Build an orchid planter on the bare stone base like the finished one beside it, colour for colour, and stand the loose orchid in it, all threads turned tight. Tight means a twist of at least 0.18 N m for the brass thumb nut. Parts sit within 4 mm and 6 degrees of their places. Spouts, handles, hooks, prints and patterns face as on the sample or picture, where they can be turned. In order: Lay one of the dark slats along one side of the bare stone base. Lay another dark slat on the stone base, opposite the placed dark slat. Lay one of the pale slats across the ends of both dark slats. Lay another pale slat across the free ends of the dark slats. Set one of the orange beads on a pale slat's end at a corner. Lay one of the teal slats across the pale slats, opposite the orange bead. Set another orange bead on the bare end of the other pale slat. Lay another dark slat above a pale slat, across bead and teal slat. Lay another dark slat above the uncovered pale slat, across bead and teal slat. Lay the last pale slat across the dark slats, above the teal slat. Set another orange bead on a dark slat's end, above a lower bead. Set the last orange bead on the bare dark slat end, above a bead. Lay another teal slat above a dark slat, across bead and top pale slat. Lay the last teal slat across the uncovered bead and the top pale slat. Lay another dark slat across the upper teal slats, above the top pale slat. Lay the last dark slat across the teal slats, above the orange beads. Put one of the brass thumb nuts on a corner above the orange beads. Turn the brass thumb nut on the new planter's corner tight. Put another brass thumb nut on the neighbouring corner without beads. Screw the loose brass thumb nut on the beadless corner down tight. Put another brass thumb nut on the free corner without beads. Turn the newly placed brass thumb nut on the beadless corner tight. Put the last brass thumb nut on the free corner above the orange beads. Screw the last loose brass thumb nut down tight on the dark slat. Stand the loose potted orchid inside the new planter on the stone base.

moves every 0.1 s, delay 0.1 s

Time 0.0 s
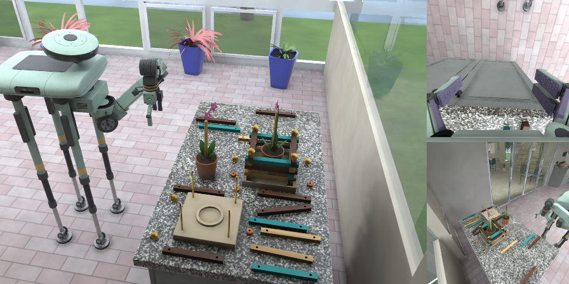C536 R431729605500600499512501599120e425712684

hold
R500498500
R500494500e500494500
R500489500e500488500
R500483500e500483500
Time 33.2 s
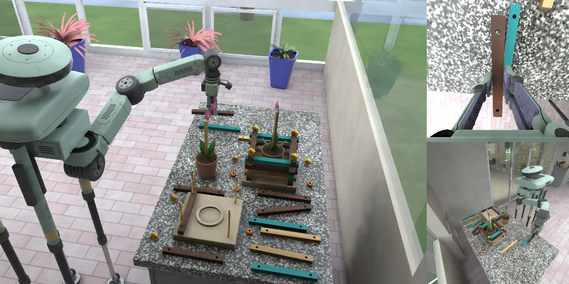C536 R497721610501600501490501401019e411685589

R478487454499486501500e479500506
R479489454499485501500e482500504
R479489453499485501500e484498502
R478489452499486500500e486499502
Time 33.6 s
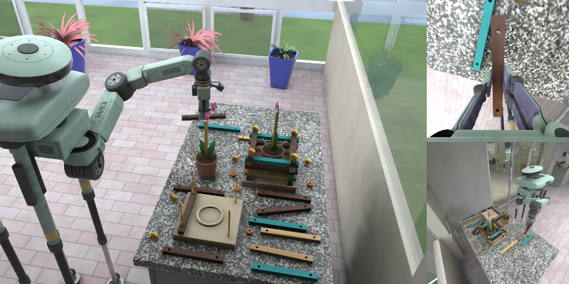C536 R488715591501600501510501400019e401683591

R478489453499486500500e489501502
R478490453499485501500e494502502
R478490452499485501500e497499500
R478490452499486501500e499499500
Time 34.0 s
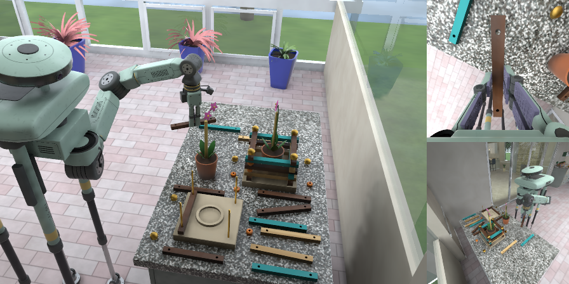C536 R478710571501600501531501405019e396682592

R478489452499486500500e503499499
R479489452499485500500e506499499
R479489452499485501500e511500498
R479489453499486501500e516501498
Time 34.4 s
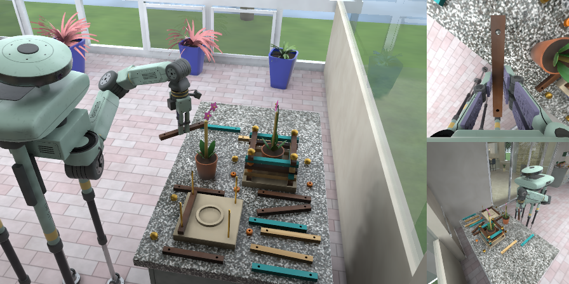C536 R468706551501600501550501413019e396681591

R480489455499486500500e517498496
R482490461499488500500e518498495
R484491467499490501500e521501495
R489493476499493501500e518501496
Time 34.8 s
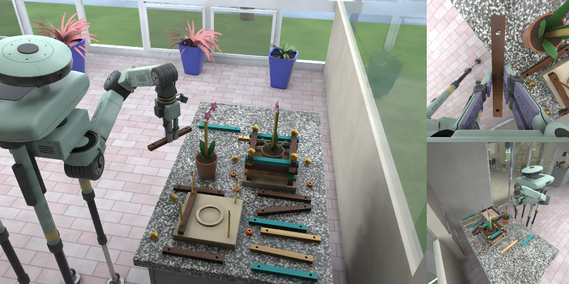C536 R457700530501600501568500427019e403680589

R494495485499495501500e511500497
R497497493e505499498
R499499498e501500500
Re500501501
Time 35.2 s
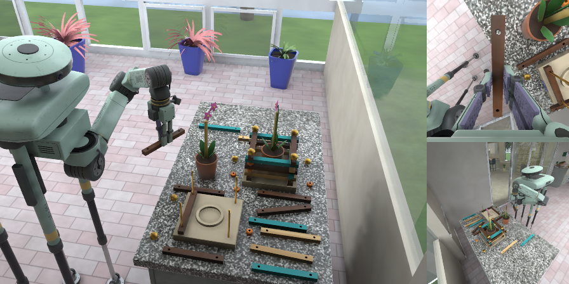C536 R454698523500600501574500433019e408680587

hold
hold
B501498500
B503493500
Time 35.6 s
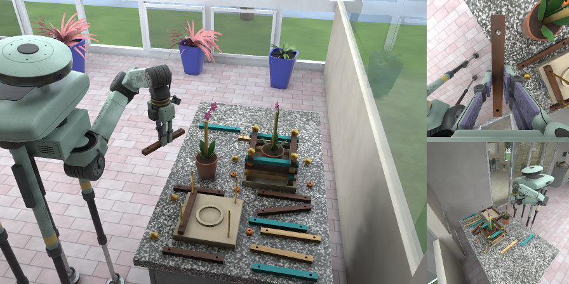C536 R454698523500600500574500433019e408680588

R500500499 B504488500
B506482500
B507478500
B509473500
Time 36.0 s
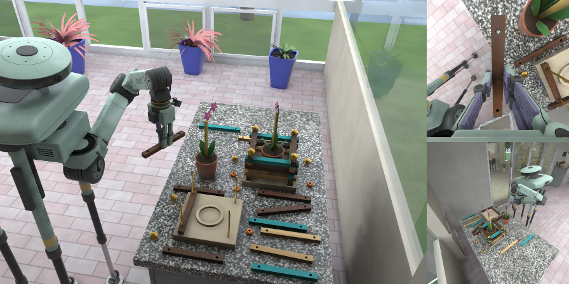C536 R454698518500600500574500433019e409680583

B510470500
B511466500
B512463500
B512461500
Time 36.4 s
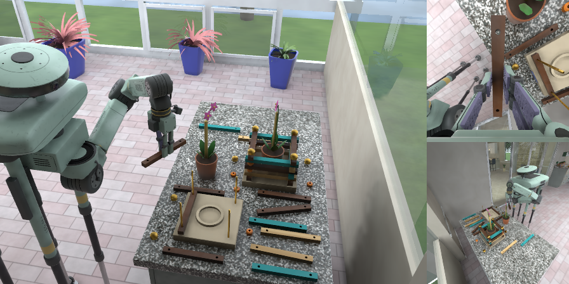C536 R456698505500600500574500433019e411680569

B513458501
B514457501
B515457500
B514457500
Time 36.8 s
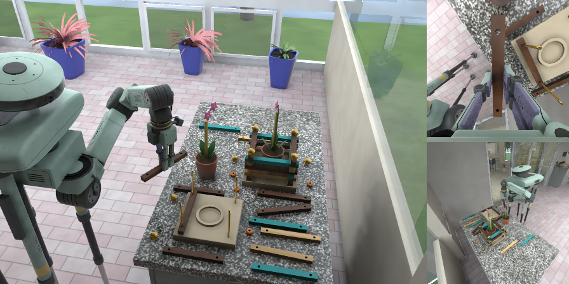C536 R459698486500600500574500433019e413680551

B514457500
B513459500
B513460500
B512463500
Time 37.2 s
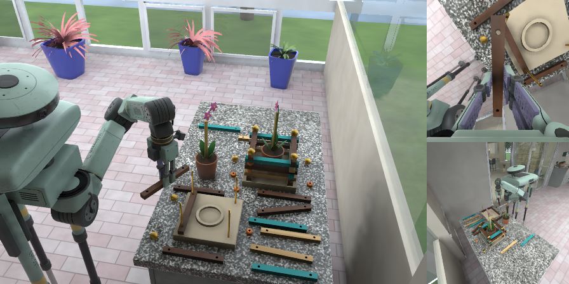C536 R461698467500600500574500433019e416680532

B511466500
B510470500
B509473500
B507477500
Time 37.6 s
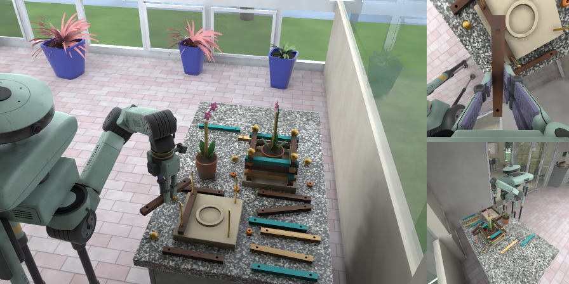C536 R463698453500600500574500433019e418680516

B506482500
B504486501
B503492501
hold
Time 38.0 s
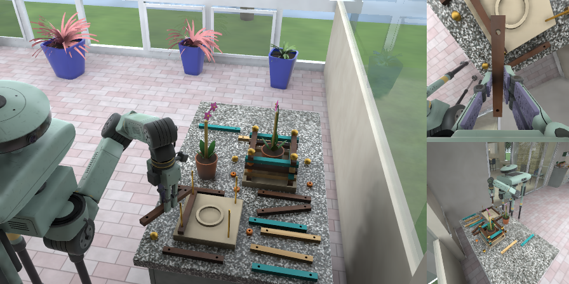C536 R465698443500600500574500433019e419680508

hold
hold
hold
hold
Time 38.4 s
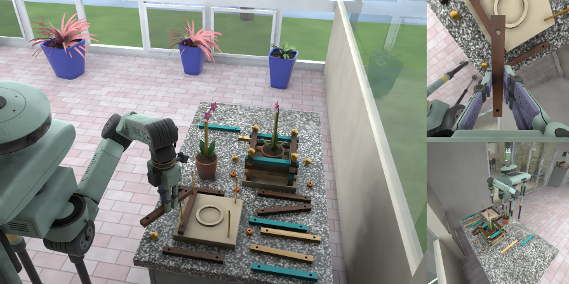C536 R465698442500600500574500433019e419680507

hold
R507500501500498500500
R516499503500496500500
R527499506500493500500
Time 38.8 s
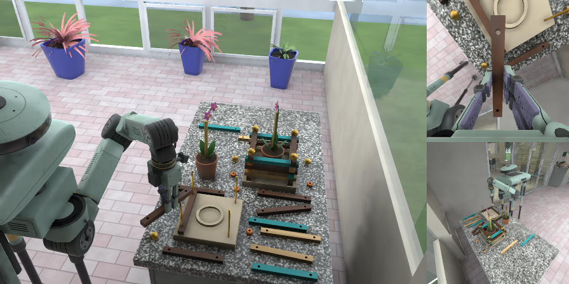C536 R466698442500600500575500434019e420680507

R535500509500491500500
R542500513500489499500
R547500517500487499500
R549499520500486499500
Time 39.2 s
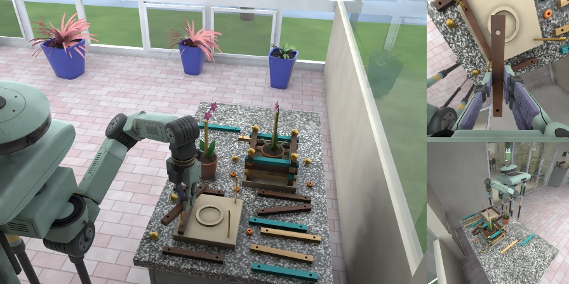C536 R480698446499600500583501444019e425678503

R550498522501485499500
R549498523501485499500e523498487
R547499522501486498500
R543500520501488498500
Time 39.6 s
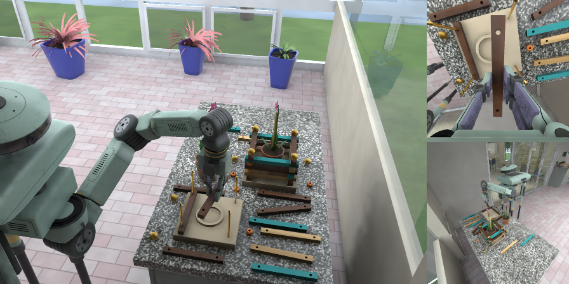C536 R499697453498600500592502460019e434676498

R537499518501489499500
R528500513500492499500
R520500509500494499500
R511500505
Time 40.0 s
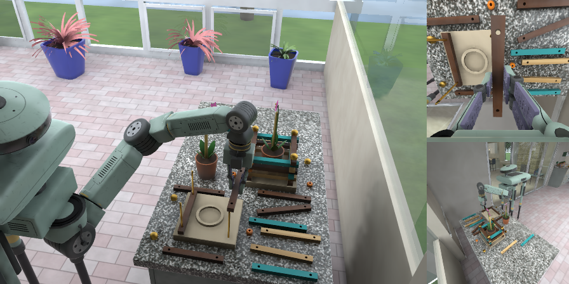C536 R518697461499600500598501478019e443675491

R504500503
R501500501
hold
R500500499500499500500
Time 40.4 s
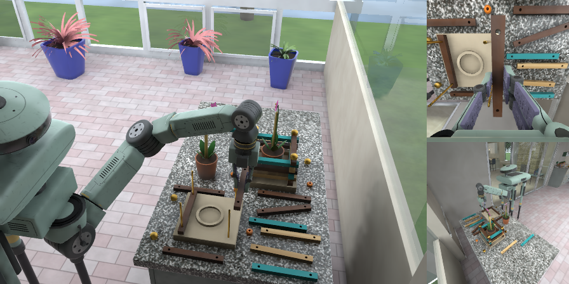C536 R521697463500600500598500480019e444675490

hold
hold
R492500497
R484500494
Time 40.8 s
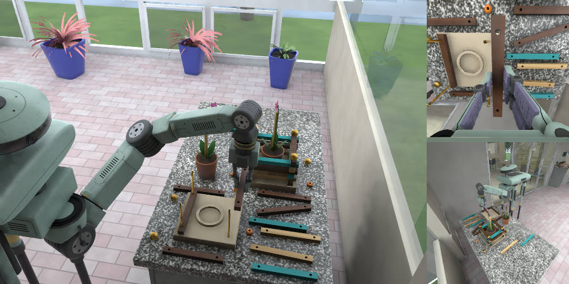C536 R521697462500600500598500481019e444675490

R483501494
R488502495
R495504498
R499505499
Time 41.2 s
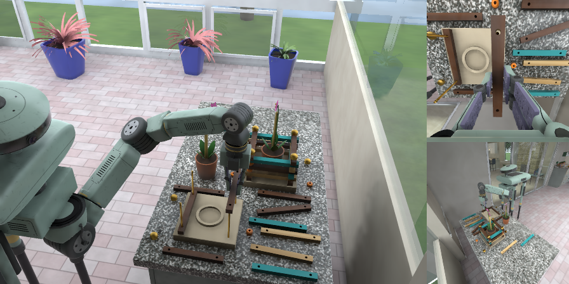C536 R514698460500600500598500481019e440675493

R500507500
R500508500
R500507500
R500505500
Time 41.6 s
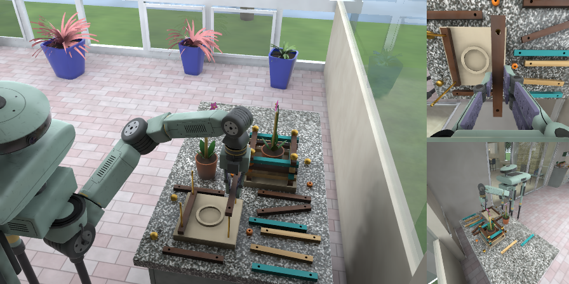C536 R514701460499600500598500481019e439676495

R500503500
R500502500
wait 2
R500500501
R500498501
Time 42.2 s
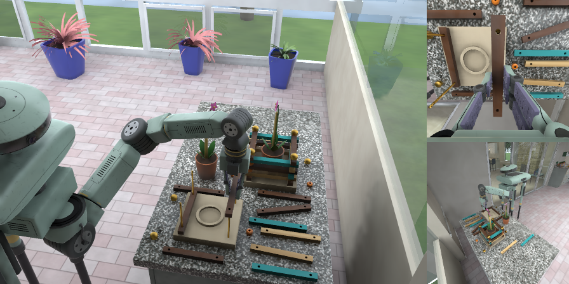C536 R514702460500600500598500481019e439677495

hold
R500498500
R500500500
R500502500
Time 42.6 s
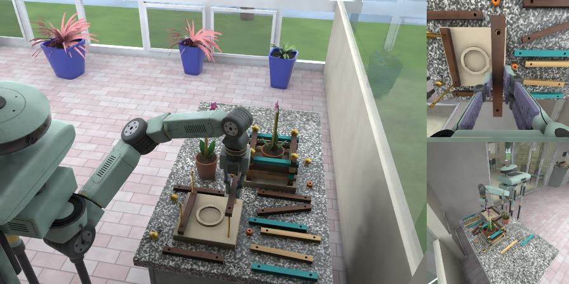C536 R514701460500600500598500481019e439677495

R500503500
R500503500
hold
hold
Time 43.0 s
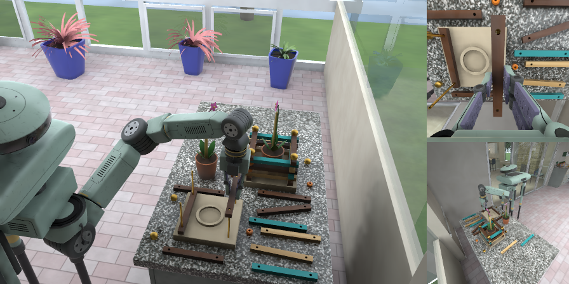C536 R514702460500600500598500481019e439677495

hold
R500512500
R500525500
R500531500
R500531500
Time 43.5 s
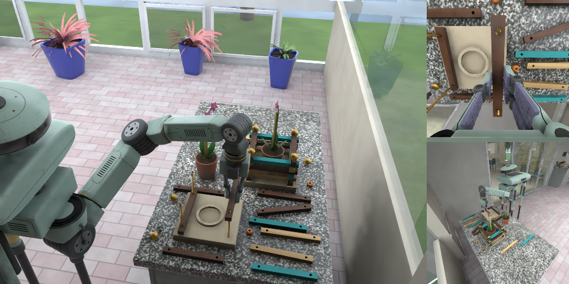C536 R514706460500600500598500481019e439680497

R500531500
R500531500e499518509
R500530500
R500528500
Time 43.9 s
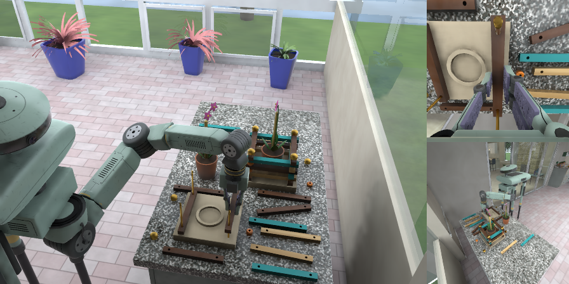C536 R514720460499600500598501481019e438686501

R500519500
R500509500
hold
hold
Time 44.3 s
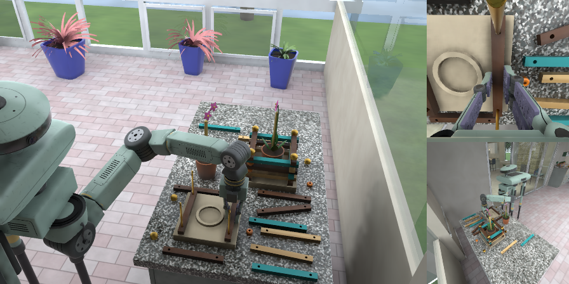C536 R514730460500600500598500481019e438690503

R500500500500500500510
hold
hold
hold
